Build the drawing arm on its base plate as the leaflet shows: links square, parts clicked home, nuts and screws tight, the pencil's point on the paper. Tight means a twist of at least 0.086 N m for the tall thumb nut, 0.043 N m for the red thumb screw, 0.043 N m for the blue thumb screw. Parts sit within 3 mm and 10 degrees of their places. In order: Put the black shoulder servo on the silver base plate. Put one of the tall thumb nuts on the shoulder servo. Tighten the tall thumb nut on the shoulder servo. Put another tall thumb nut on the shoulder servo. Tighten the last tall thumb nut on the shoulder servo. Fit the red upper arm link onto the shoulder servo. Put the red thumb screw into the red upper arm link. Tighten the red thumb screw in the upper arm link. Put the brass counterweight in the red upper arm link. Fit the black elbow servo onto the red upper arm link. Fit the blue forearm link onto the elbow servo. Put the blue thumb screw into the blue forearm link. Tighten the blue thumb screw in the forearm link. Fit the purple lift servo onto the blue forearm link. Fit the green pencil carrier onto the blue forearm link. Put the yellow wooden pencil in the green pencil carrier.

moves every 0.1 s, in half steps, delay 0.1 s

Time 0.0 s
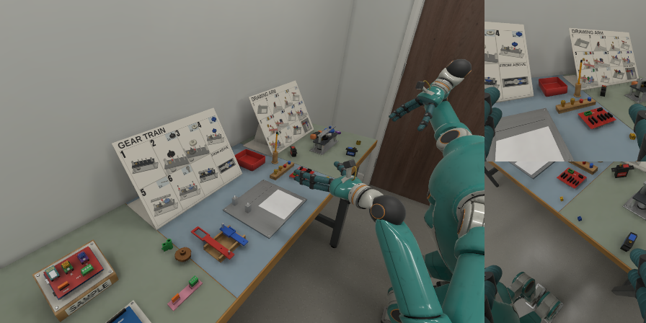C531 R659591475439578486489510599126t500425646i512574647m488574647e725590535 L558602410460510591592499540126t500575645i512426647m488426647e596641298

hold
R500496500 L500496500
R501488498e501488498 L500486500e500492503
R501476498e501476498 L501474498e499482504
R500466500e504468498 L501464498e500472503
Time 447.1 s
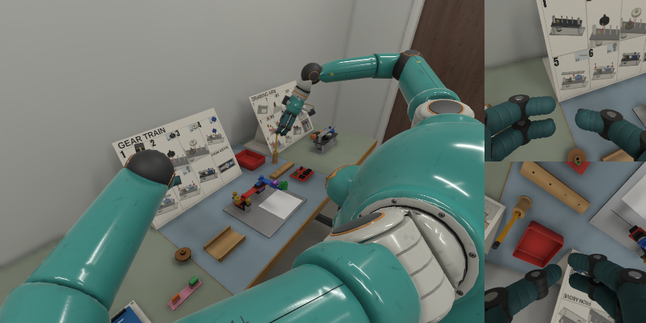C531 R537598475460592503484497401012t500484644i512513645m488513645e634538462 L445588370466564569590500545017t500518629i512483631m488484630e468553256

R501504548477554493500e478498504
R499506547477554493500i500502501e475498505
R500504545480552493500e472498505
R500504545481552491500
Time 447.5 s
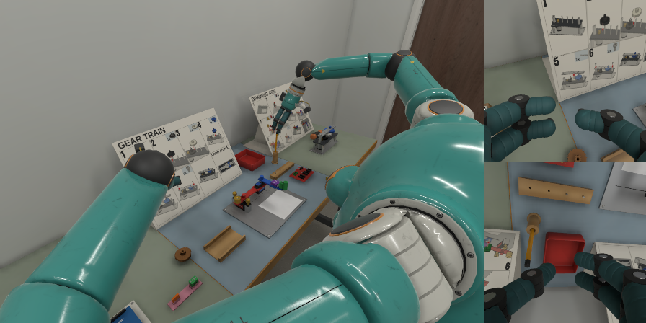C531 R537599485467594502446483418019t500481645i512518647m488517646e628538463 L445588370466564569589500545017t500518629i512483631m488484630e468554256

R500504545481554489500
R500510543484552488500
R500514540488544490500
R499512528492530491500
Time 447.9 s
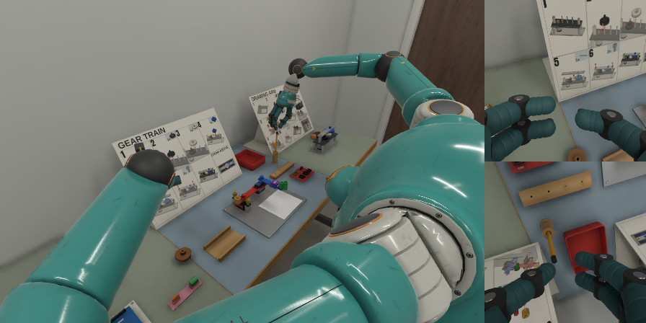C531 R537601493474597501420479444019t500481645i512518647m488517646e622538464 L445588370466564569589500545017t500518629i512483631m488484630e468553256

R499506513497514495500
hold
R501500498502500501500
hold
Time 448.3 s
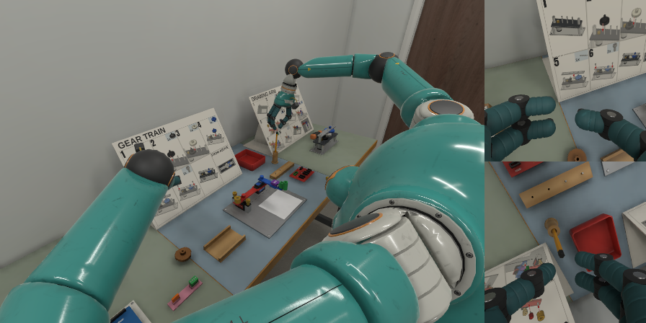C531 R537602496477597501414481452019t500481645i512518647m488517646e618539464 L445588370466564569589500545017t500518629i512483631m488484630e468553256

hold
R500512503
R500524503
R500530500
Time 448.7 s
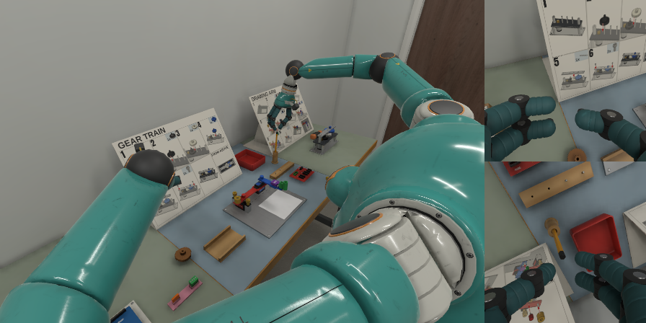C531 R537604496477597501414481452019t500481645i512518647m488517646e618539464 L445588370466564569589500545017t500518629i512483631m488484630e468553256

R500530500
R500528500
R500526500
R500516500
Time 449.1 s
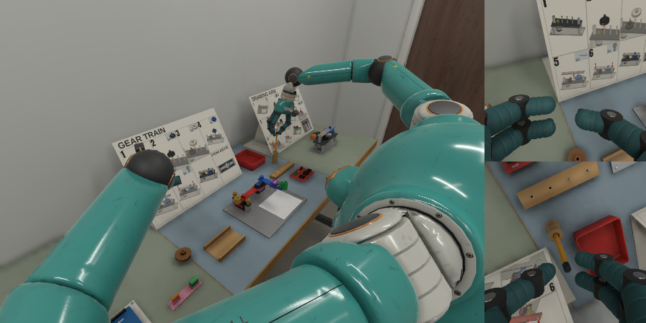C531 R537610496477597501414481452019t500481645i512518647m488517646e618542465 L445588370466564569589500545017t500518629i512483631m488484630e468553256

R500506500
hold
hold
Rt500504500i500495500m500497501
Rt500505500m500496501
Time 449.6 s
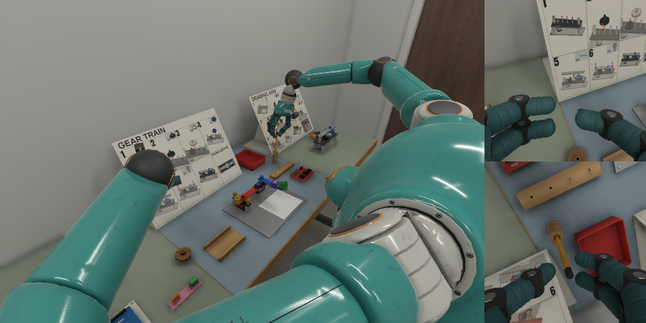C531 R537611496477597501414480452019t500481645i512518647m488517646e618543465 L445588370466564569589500545017t500518629i512483631m488484630e468553256

Rt500505500i500494500m500495500
Rt500505500i500494500m500494500
Rt500505500i500494500m500494500
Rt500505500i500494500m500494500
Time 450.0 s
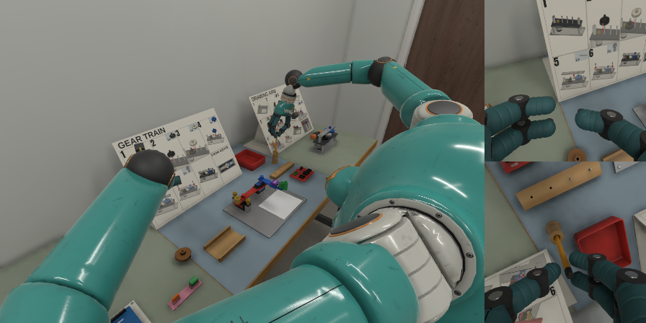C531 R537611496477597501414480452007t500488645i512511647m488512647e618543465 L445588370466564569589500545017t500518629i512483631m488484630e468553256

Rt500505500i500494500m500494500
Rt500501499i500498499m500499499
Rt500503498i500496498m500498498
Rt500504497m500498498
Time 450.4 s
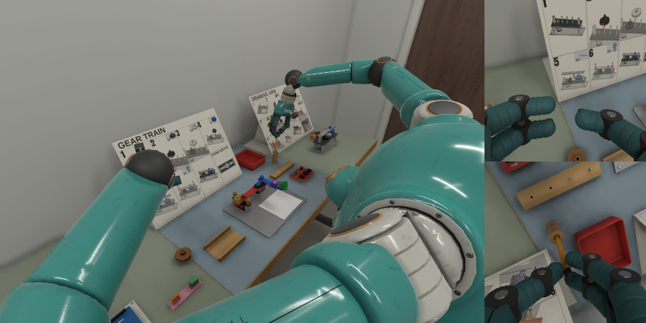C531 R537611496477597501414480452000t500490645i512508647m488507646e618543465 L445588370466564569589500545017t500518629i512483631m488484630e468553256

Rt500505498i500496498
Rt500504499
Ri500495498
hold
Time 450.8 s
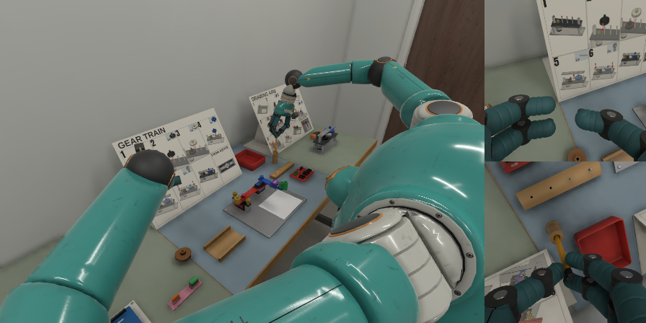C531 R537611496477597501414480452000t500492645i512508647m488505645e618543465 L445588370466564569589500545017t500518629i512483631m488484630e468553256

hold
R500470500
R500438500499498502500
R500414494503494505500
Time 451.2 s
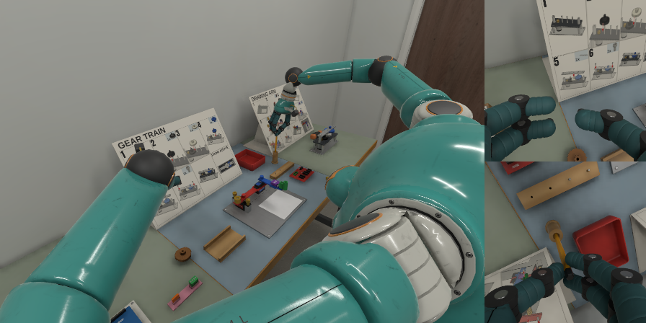C531 R537607496477597501415480452000t500492645i512508647m488505645e618542465 L445588370466564569589500545017t500518629i512483631m488484630e468554256

R502410483509486511500
R501420450520472523500
R501440419529460533500
R501448398528454532500
